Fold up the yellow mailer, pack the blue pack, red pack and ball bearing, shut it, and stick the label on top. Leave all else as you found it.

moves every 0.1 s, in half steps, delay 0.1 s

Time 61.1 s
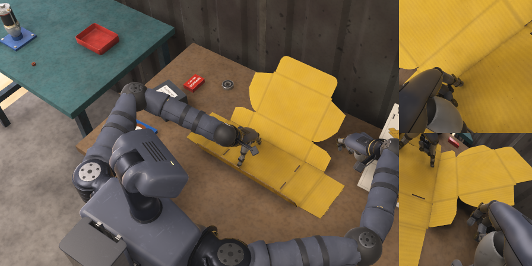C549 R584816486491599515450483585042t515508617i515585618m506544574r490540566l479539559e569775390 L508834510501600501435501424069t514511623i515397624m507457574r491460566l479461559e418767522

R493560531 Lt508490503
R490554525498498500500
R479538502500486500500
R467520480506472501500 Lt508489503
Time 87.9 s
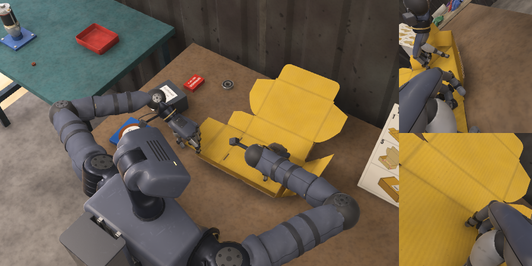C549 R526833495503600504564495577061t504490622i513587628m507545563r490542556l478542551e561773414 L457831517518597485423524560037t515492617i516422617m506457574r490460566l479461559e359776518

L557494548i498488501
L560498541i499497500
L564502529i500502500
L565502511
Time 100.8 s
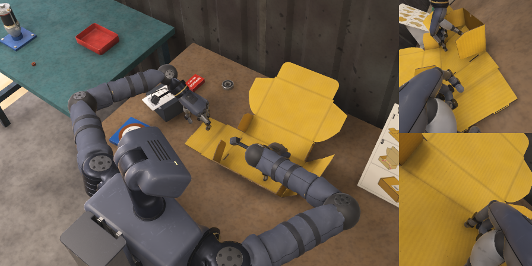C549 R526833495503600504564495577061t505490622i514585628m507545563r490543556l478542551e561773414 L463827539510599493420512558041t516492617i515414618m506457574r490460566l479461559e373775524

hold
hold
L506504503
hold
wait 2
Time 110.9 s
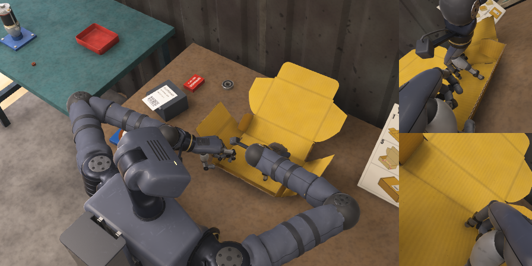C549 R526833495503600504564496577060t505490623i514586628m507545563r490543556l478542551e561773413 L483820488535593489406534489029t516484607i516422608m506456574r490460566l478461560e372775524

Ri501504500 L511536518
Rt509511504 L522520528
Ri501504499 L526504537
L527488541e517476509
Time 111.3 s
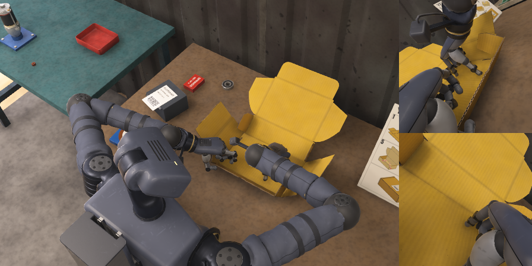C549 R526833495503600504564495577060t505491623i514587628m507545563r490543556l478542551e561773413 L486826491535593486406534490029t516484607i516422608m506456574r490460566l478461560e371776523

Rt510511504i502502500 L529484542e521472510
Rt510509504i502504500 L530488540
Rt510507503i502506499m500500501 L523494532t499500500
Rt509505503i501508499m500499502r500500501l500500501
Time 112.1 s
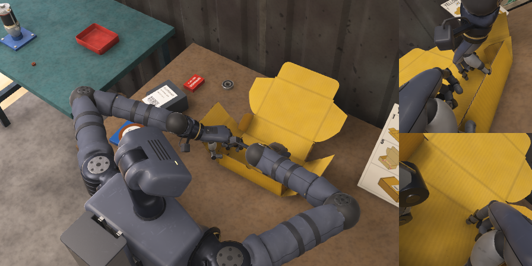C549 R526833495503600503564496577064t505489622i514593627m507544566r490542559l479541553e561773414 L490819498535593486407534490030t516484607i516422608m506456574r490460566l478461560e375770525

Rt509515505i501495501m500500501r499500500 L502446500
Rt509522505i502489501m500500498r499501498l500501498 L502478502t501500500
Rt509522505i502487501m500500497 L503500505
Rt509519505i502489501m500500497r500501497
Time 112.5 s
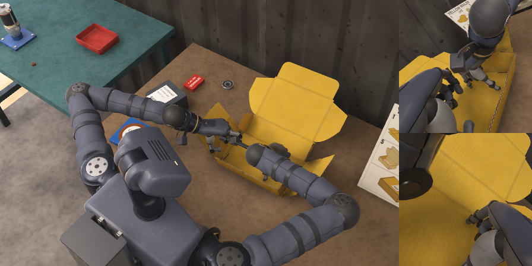C549 R526833495503600503564496577063t505490622i514593627m507544567r490542559l479541554e561773414 L489810497535593486406534490029t515483607i516422608m506456574r490460566l478461560e374765525

Rt509517504i501492501m500500497l500501498
Rt509513504i501496501m500501498r500501498
Rt509510504i501499501m500501498
Rt509512504i501497501 L503502505
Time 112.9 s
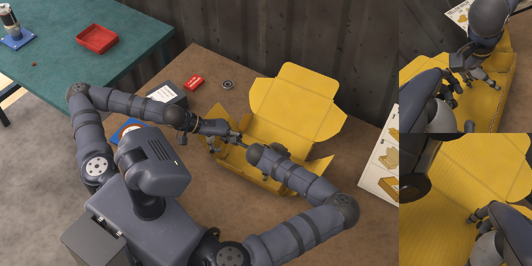C549 R526833495502600503564496577064t505490622i514593627m507545564r490543557l478542552e561773414 L490810497535593486406534490029t516484607i516422608m506456574r490460566l478461560e374765525

Rt509509503i501500500m500500501l500499500
Rt509513504i501496501m500500501
Rt509514504 L505504505
Rt509521505i502490501
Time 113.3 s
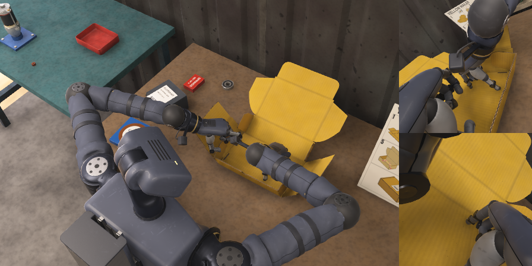C549 R526833495502600503564496577064t505489622i514592627m507545564r490543557l478541552e561773414 L490810497535593486406534490029t516484607i516422608m506456574r490460566l478461560e374765525

R503536496t509519505i501491501m500500499 L511498506501496504500
R503512496t509517505i501493501l501501500 L535478518504480515500
R504484499498498500500t509514504i501495501r500500499e503482496 L560464531506464523500e594456522
R512458502500488500500t507506502i501499500e508464487 L567474526507458530500
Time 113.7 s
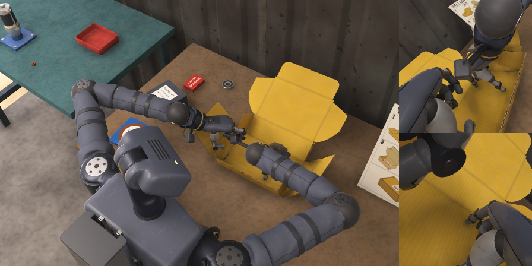C549 R526833495502600501564498577054t510498625i514589628m507545563r490543557l478542551e561773413 L494807500529595491406527481029t516484607i516422608m506456574r490460566l478461560e379764526

R518440501500474498500t503497500i501506499r500499500 L560486517507456530500
R524446500501460496500t501489498i500512498m500497509r500497509l501497508 L555490512505454529500
R532458504499450496500i500510498 L551492513503458529500
R537466506496446497500m500498508l501498506 L533496510501476518500
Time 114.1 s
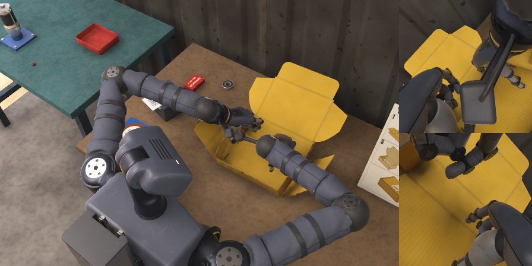C549 R531822495504600501544497590058t515496625i515597626m507543567r490541561l479540555e564765408 L507803504509600501413508451029t516484607i516422608m506456574r490460566l478461560e405754529

R535468506498444498500m500501505l500500502 L510500504501492506500
R532466504499444496500r500500501l500500501
R532466502499446494500r500500501
R536468502501446496500
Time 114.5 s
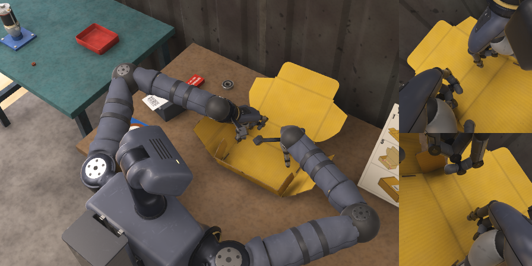C549 R538814496506600501503499600064t515493624i515601625m507543574r490540565l479539559e567762398 L509803505503600502417504445029t516484607i516422608m506456574r490460566l478461560e414751527

R538470503501444496500
R538470503501444494500e500498498
R534468502501444494500
R532468502501444494500 L500500500
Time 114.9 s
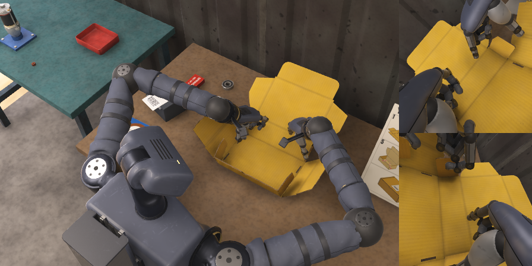C549 R547807497508600505462499593064t515493624i515601625m507543575r490540566l479539560e568761395 L509803505503600502416504445029t516484607i516422608m506456574r490460566l478461560e414751527

R534470502501444496500
R536470500501444496500
R533474500503450496500
R518484501503470496500
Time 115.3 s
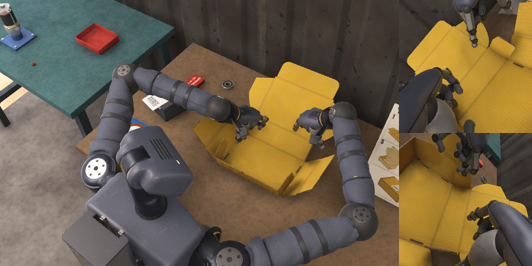C549 R555800497508599509427500569064t515493624i515601625m507543575r490540566l479539560e567763400 L509803505503600502416504445029t516484607i516422608m506456574r490460566l478461560e414751527

hold
hold
hold
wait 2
R498500498 L498500498
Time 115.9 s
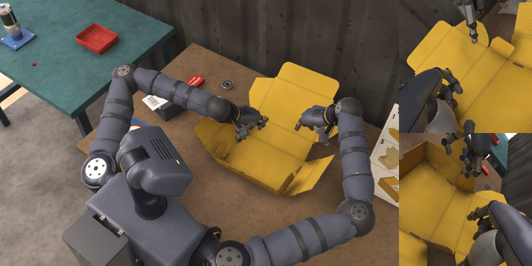C549 R556799498509599511422500562064t515493624i515601625m507543575r490540566l479539560e566763403 L509803505503600502416504445029t516484607i516422608m506456574r490460566l478461560e414751527

R498498498 L495498495
R498498498
L498498500
L500498500
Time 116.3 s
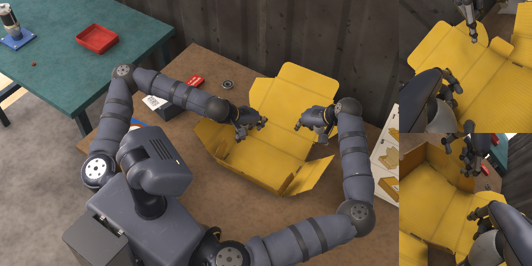C549 R556798497509599511422500562064t515493624i515601625m507543575r490540566l479539560e566763403 L508803505503600502416504445029t516484607i516422608m506456574r490460566l478461560e414751527

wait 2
Lt500501502i499499502m500500501
Lt502505509i500492510m500499513r500500504l501501501
Lt502514515i502482516m499487534r500500526l502502516
Lt500523514i504478513m498458547r497474551l499488540
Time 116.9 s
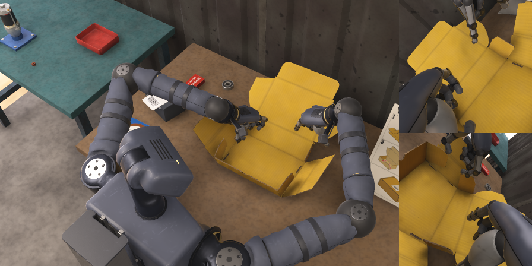C549 R556798497509599511422500562064t515493624i515601625m507543575r490540566l479539560e566763403 L509802505503600502416504445031t516485610i516420611m506457577r490460567l478461560e414751527

Lt497523508i505482506m498446537r497438550l493456546
Lt500515502m499452518r497436529l492437527
Lt499506500i502497500m500473502r500457506l494447504
Lt500502500m500488499r501483498l499475495
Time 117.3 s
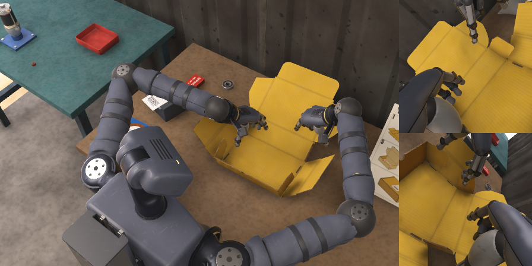C549 R556798497509599511422500562064t515493624i515601625m507543575r490540566l479539560e566763403 L509803505503600502416504445094t516510623i520395624m504406626r487410624l473424609e414751527

Lt499501500m500495499l501493497
Ll500496498
Ri500501500m500500501
Rt500499499i502502499m499502513r500500504l500499502
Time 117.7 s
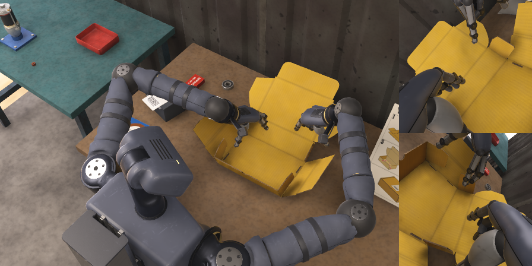C549 R556798497509599511422500562064t515493624i515601625m507543575r490540566l479539560e566763403 L509802505503600502416504445096t516512623i521395624m504394625r488393622l473399604e414751527

Rt500497499i504503499m498516535r499503528l501498516
Rt500496499i505505499m497547547r497530552l499512539
Rt500496499i504506498m498559536r497561550l494544546
Rm500547516r499562528l492565527
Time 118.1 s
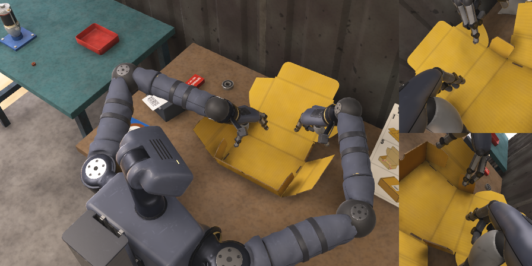C549 R556798497509599511422500562074t515490624i519600626m504557610r489542594l480537577e566763403 L509802505503600502416504445096t515512623i521395624m504394625r488393622l472396602e414751527

Rm500521501r500535506l495550506
Rm500508500r501515498l498527493
Rm500504500r500506498l500510495
hold
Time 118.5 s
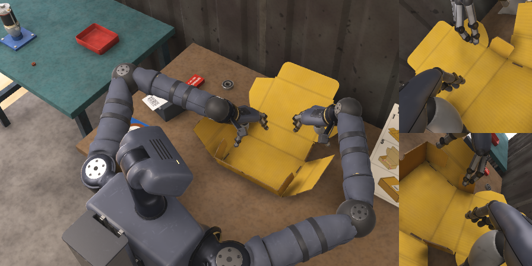C549 R556798497509599511422500562096t515488623i521601626m504604625r488602623l472600605e566763403 L509802505503600502416504445096t515512623i521395624m504394625r488393622l472395602e414751527

hold
Rr500501500 B499500500
B491500500
B480500500
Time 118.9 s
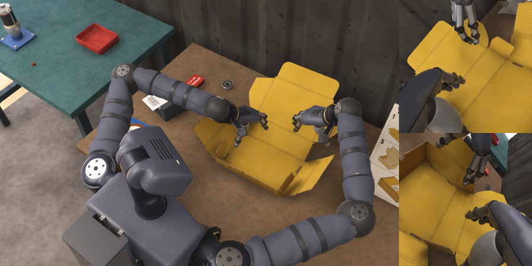C549 R556799497509599511422500562096t515488623i521601626m504606626r488607621l472603603e566763402 L509803505503600502416504445096t515512623i521395624m504394625r488393622l472395602e414751527

B475500500
B481500500
hold
hold
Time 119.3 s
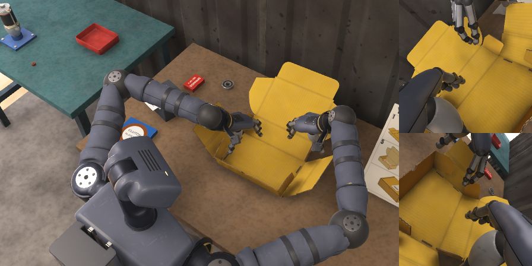C549 R549798489509599511422500563096t515488623i521601626m504606626r488607621l472603603e560763395 L502802497503600503416504445096t515512623i521395624m504394625r488393622l472395602e408751520

hold
hold
hold
hold
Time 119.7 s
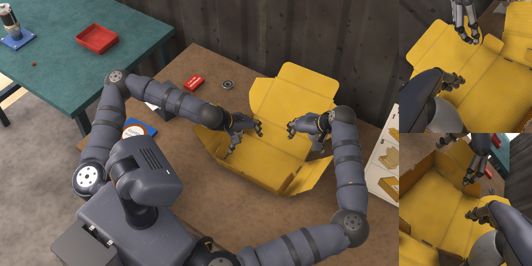C549 R550799490509599511422500563096t515488623i521601626m504606626r488607621l472603603e560763396 L503803498503600502416503445096t515512623i521395624m504394625r488393622l472395602e408751520

hold
hold
hold
hold
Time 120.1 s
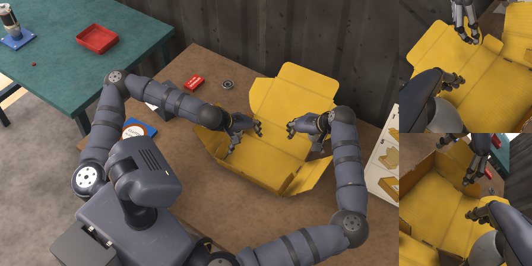C549 R550799490509599511422500563096t515488623i521601626m504606626r488607621l472603603e560763395 L503803498503600502416504445096t515512623i521395624m504394625r488393622l472395602e408751520

hold
hold
hold
hold
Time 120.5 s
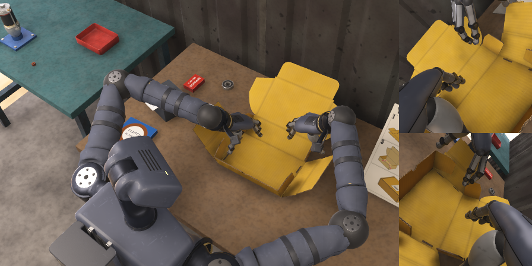C549 R550798490509599511422500563096t515488623i521601626m504606626r488607621l472603603e560763395 L503803498503600502416504445096t515512623i521395624m504394625r488393622l472395602e408751520

hold
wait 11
R524518524t500509502i500499500m500496500r500495500l500496502 L510506514t500491501i500504501m500504500r500504500l500503502
R545534544500498500500t500516502i500491500m500488500r500488500l500490505 L518514525t500483501i500512501m500512500r500512500l501509505
R533530534t500515501r500488500l500490505 L523518532500498500500i500513501m500512500
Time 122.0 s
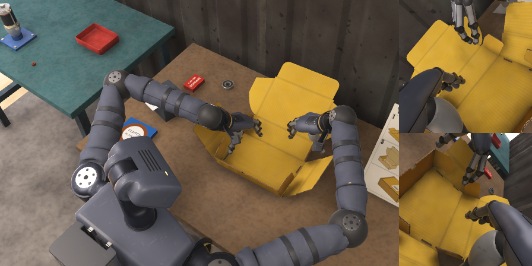C549 R552800492509599511422500563096t515489623i521600626m504606626r488606622l473602603e559764398 L504803499503600502416504445096t516511623i521396625m504395625r488394622l472396602e409751520

R512510512t500511500m500489500r500488500l500488503 L521516530t499494500i500511500m500512500r500511500l501509504
Rt500509499i501493499m500489500r500488500l500489502 L512508514t499495500i500501500m500502500r500507500
R498496498t500511500i500490500m500488500r500488500l500488501 L502500502502500498500t500483500i500507500m500505500r500506500l500505502
Rt500512500i500489500m500488500r500488500l500495500 Lt500496500i500500499m500501500
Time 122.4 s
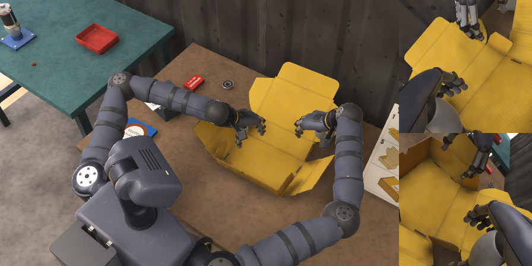C549 R557803496508599511421500562070t515506625i521591626m504591626r488590622l473586609e557766403 L508806504503600502417504445073t515497624i521409626m504408625r488408622l473407608e411754520

Rt500510500i500489500m500488500r500489500l500496500 L500506502t501490500i500506500m500504500
Rt500502500i500494500m500495500r500495500l500496500 L500532500t500508500i500499500
Rt500502500i500495500m500494500r500496500 L500562498e506526503
Rt500502500m500498500 L500574498i500499500
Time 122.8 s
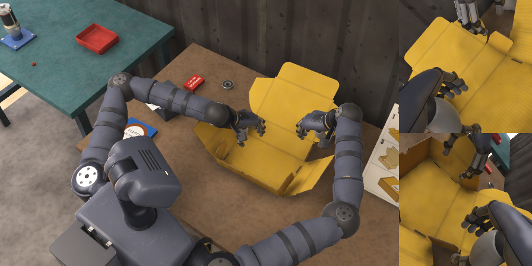C549 R557803497509599511421500562044t515518625i521577626m504577626r488577622l473579609e557766403 L508809505503600503417504445059t515487624i521413626m504411625r488411622l473410609e411755521

Rt501512498i500493499m500496499 L500574500
Rt500503499i500497499 L500572502
Rt500499500i500499500m500499500 L498566500
Ri500502500 L498550500
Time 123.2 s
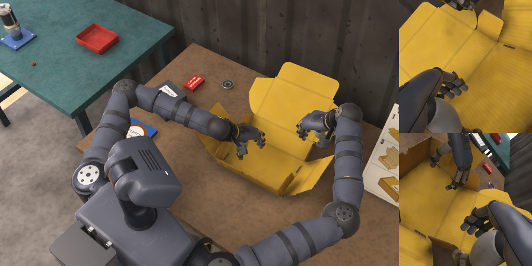C549 R557803497509599511421500562033t516525623i521572625m504574625r488575622l473577609e557766403 L508825505503600503417504445067t515494624i521412626m504412625r488411622l473410609e412764521

R500502498 L500534500e504514499
R500516500i500501500 L500528500
R500530500 L498532500
R502540502 L496534499
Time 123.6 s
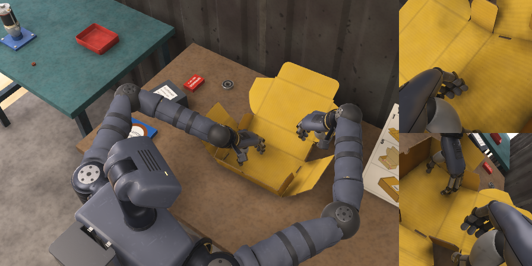C549 R556804496509599511421500562039t515520624i521574625m504574625r488575622l473577609e557767403 L508832504504600503417505445068t514495624i521412626m504412625r488411622l473410609e413767521

R503542505
R501540504 Lt503499501
R501536504e500510498
R502522502
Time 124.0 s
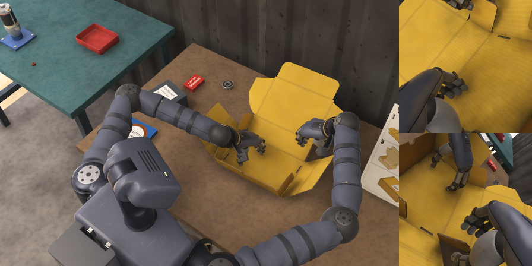C549 R556813496509599511421500562039t515520624i521574625m504574625r488575622l473577609e557771403 L508832504502600502417503445068t513495624i521412626m504412625r488411622l473410609e413767521

R504508503 L496532501t504499501
hold
Lt504498501
Lt505498501
hold
R503502505
R503504507 Lt505498502
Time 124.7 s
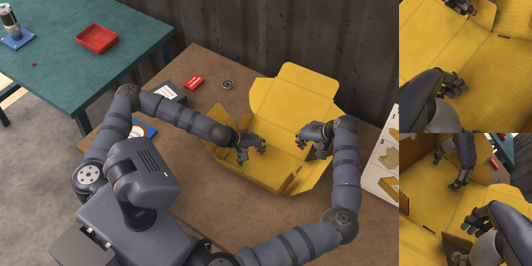C549 R556815496509599511421500562039t515520624i521574625m504574625r488575622l473577609e557772403 L508832504502600501417502445068t514495624i521412626m504412625r488411622l473410609e414767521

hold
Lt506497502
Lt506497501
hold
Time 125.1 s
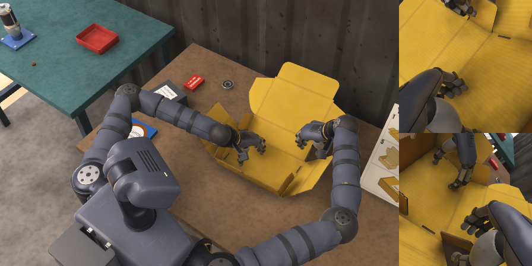C549 R556816497509599511421500562039t515520624i521574625m504574625r488575622l473577609e557772403 L508832504502600501417502445068t514495625i521412626m504412625r488411622l473410609e413767521

Rt500505500i500495500m500495500r500495500l500496500
Lt506497500
Rm500495500r500495500l500496500
Rt500504500i500495500m500495500r500495500l500495500 Lt507497500
Rt500504500m500495500r500495500
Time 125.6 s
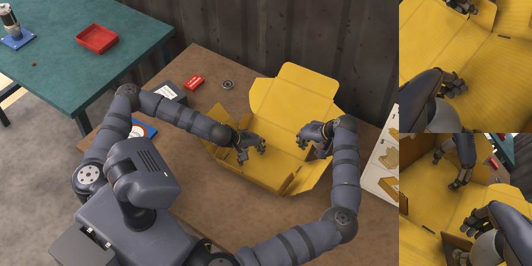C549 R556816497509599511421500562029t515525624i521569625m504569625r488570622l472572609e557772403 L508832504502600501417502445068t514495625i521412626m504412625r488411622l473410609e413767521

Rt500504500i500495500m500495500r500495500l500495500 Lt507497500
Rt500504500i500495500m500495500r500495500l500495500
Rt500504500i500495500m500495500r500495500l500495500
Rt500504500i500495500m500494500r500495500l500494500
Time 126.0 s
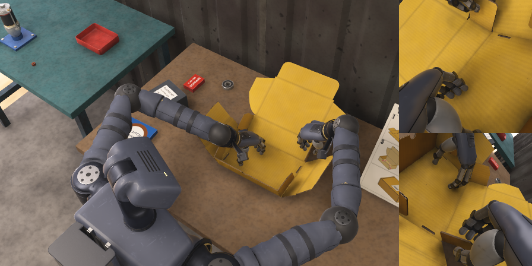C549 R556816497509599511421500562019t515529624i521563625m504562626r488564622l472566609e557772403 L508832504502600501417502445068t515495624i521412626m504412625r488411622l473410609e413767521

Rt500504500i500495500m500494500r500495500l500494500
Rt500504500i500495500m500494500r500495500l500494500 Lt507496501
Rt500504500i500495500m500494500r500495500l500494500
Rt499505500i500495500m500494500r500495500l500494500
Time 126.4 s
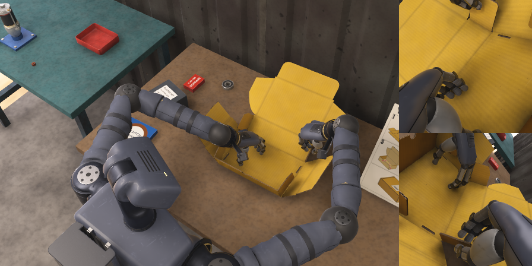C549 R556816497509599511421500562007t516534624i521557625m504555626r488557622l472559610e557772403 L508833504502600501417502445068t515495624i521412626m504412625r488411622l473410609e413767521

Rt499505500i500495500r500495500l500495500 Lt507496502
Rt500507498i500496499m500497499r500493500l501494500
Rt503523490i499490495m500493496
Rt505536480i499483491m501489493r501494497
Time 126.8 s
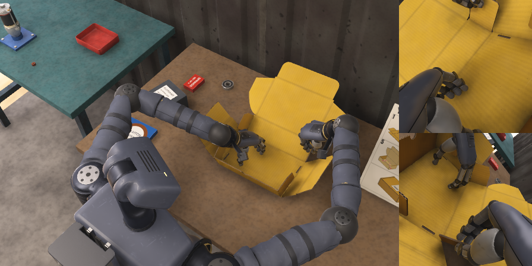C549 R556815497509599511421500562001t515536625i521551625m504553627r487553623l472552610e557772403 L508832504502600501416503445067t515495625i521412626m504412625r488411622l473410609e413767521

Rt506540477i499483490m501487492r501491496
Ri499482491m501486492l500498500
R502502502r501492496
R501502504r502491496
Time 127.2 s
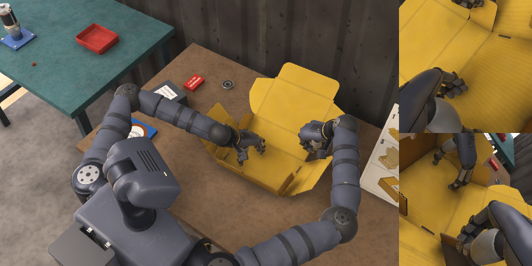C549 R556815497509599511421500561000t515539624i521550624m506552626r486552623l473550610e557772403 L508832505502600501417502445068t515495625i521412626m504412625r488411622l473410609e413767521

R501504504 Lt507496500
R501504504
R499504504
R499504504
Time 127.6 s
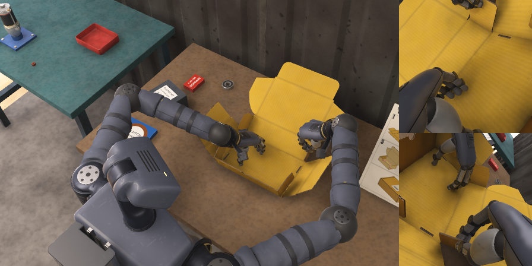C549 R555815497509599511421500561000t516539624i522550624m509552625r487551622l473549610e557772404 L508832505502600501417502445068t515495624i521412626m504412625r488411622l473410609e413767521

R499504504m496486492
R499504504
R499504504
R496504497 Lt507495501
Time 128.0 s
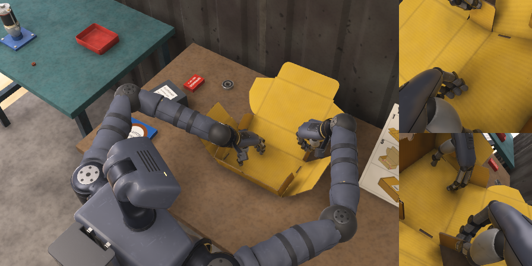C549 R555815498509599511421500562000t516539624i522550624m507552625r487550622l473549610e557772404 L508832505502600501416502445068t515495624i521412626m504412625r488411622l473410609e413767521

R488506486
R484508475
R483512471
R482518473
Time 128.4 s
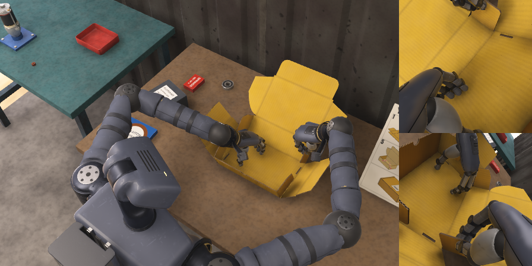C549 R551815494510599512421500561000t516539624i522550624m507551625r487550621l473549610e559772400 L508832504502600501416502445069t516496624i521412626m504412625r488411622l473410609e413767521

R484522473 Lt505494501
R486526475
R486532477e508504477 Lt505493501
R490536478
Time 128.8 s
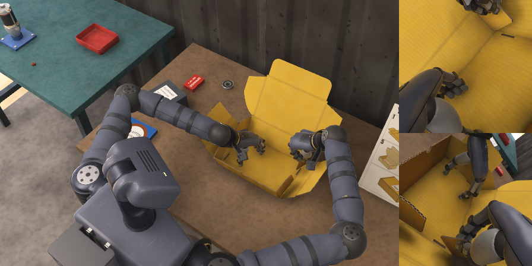C549 R547818489510599512421500561000t516539623i522550624m507550624r487550622l473549610e561773393 L508832504502600501416502445068t516496624i521412626m504412625r488411622l473410609e413767521

R493536483t506538478i497481489r502492496 Lt504493501
R496536489
R501538494m498488494l501498498
R508534499 Lt503494500
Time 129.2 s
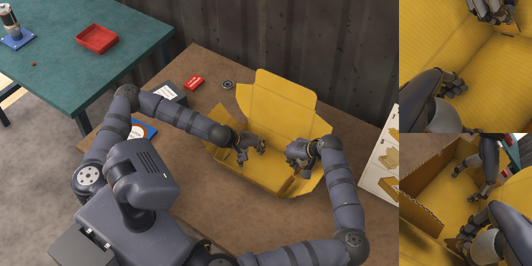C549 R544823485509599512421500561000t516539623i521550624m507550624r487549621l472549610e562775389 L508832504502600501417503445067t517494625i521412626m504412625r488411622l473410609e413768521

R512536502r501495497l501498499
R513538504 Lt502495500
R515538505t504538478i498481490m498489495r501497499
R517534507 Lt501497501
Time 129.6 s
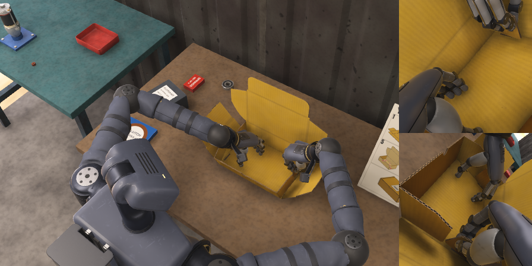C549 R543825484509599512421500561000t517539623i522551624m507550624r488549620l473548609e562776389 L507832504503600502417503445065t517492624i521412626m504412625r488411622l473410609e413768521

hold
hold
L500506502t499496500i500504500m500505500r500505500l500505500
L498480500e489480502
R515530505 L504452501t498500500i500504500
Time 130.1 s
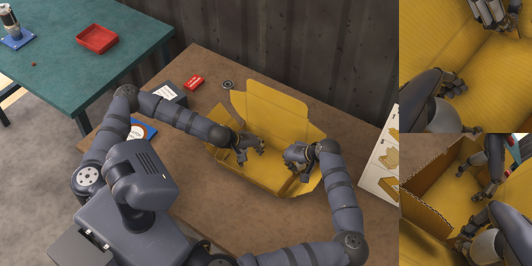C549 R543825485509599512421500561000t517539623i520551624m508550625r488549621l473548609e562777389 L507832503502600502417502445062t517490625i521413626m504413625r488412622l473411609e413768521

R512530500 L504438501t499494500i500503500m500501500
L502438500t499501500i500501500m500501500r500501500
L504438503
L506438503e494464497
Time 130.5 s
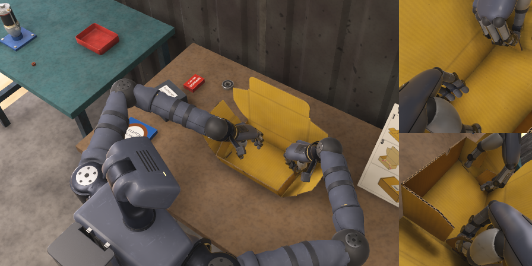C549 R544826485509599512421499561000t517540623i520551624m508550625r488549621l473548609e562776389 L507820503504600503417505445054t515486625i521417626m504416625r488416622l473415609e411761521

L499442506500504500500e484462497
L466452522500522500500
L432464543500540498500
L413472556501548496500
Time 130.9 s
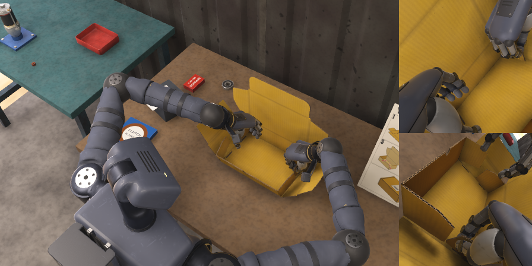C549 R544826485509599513421499561000t517540623i520551624m508550625r488549621l473548609e562776389 L503806505504600503413505451057t515489625i521417626m504417625r488417622l473415609e405754521

L412476562501552496500
L420480563499554496500
L428482567499552496500
L429488571499552496500
